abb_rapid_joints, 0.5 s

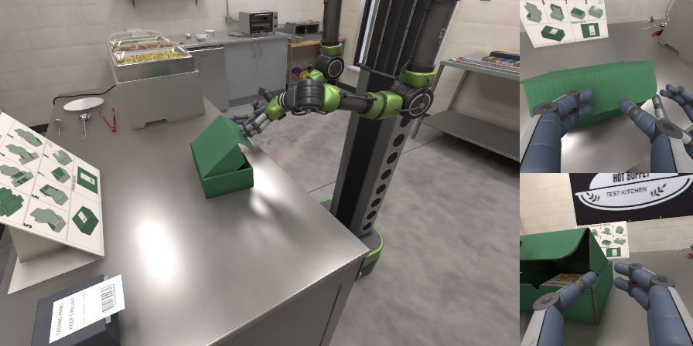R joints 5 -13 81 109 -60 -32, 540 -137 101, 98 17 9, 17 -99 1, 23, tips 0 -22 144, 12 19 146, -12 18 145. L joints -12 -8 112 55 -69 52, 539 15 163, 75 -33 -57, -41 -91 -1, 35, tips 0 26 145, 12 -25 147, -12 -27 146. Torso joints 780. Base. Camera 817 718 537, -34 -73 -60, -90 43 -1
T_ROB_R: MoveAbsJ [5.3,-13.1,80.6,108.5,-59.6,-32.4], vmax, fine, tool0;
T_ROB_R: g_MoveTo 23.2;
T_ROB_R: Set_thumb [0.0,-21.8,144.4];
T_ROB_R: Set_index [11.5,19.4,146.2];
T_ROB_R: Set_middle [-11.5,17.6,144.9];
T_ROB_L: MoveAbsJ [-11.9,-8.1,111.9,54.5,-68.6,52.0], vmax, fine, tool0;
T_ROB_L: g_MoveTo 35.2;
T_ROB_L: Set_thumb [0.0,26.3,145.1];
T_ROB_L: Set_index [11.5,-25.4,146.7];
T_ROB_L: Set_middle [-11.5,-26.7,146.4];
Set_torso [780.0];
Set_base [0.0,0.0,0.0];

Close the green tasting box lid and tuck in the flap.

T_ROB_R: MoveAbsJ [10.5,-10.6,99.7,87.1,-66.0,11.9], vmax, fine, tool0;
T_ROB_R: g_MoveTo 25.3;
T_ROB_R: Set_thumb [0.0,-21.4,145.6];
T_ROB_R: Set_index [11.5,20.7,146.9];
T_ROB_R: Set_middle [-11.5,20.6,145.9];
T_ROB_L: MoveAbsJ [-11.9,-8.1,111.8,54.6,-68.6,52.0], vmax, fine, tool0;
T_ROB_L: g_MoveTo 34.9;
T_ROB_L: Set_thumb [0.0,26.3,145.0];
T_ROB_L: Set_index [11.5,-25.1,145.9];
T_ROB_L: Set_middle [-11.5,-25.5,147.4];
Set_base [0.1,0.0,0.0];
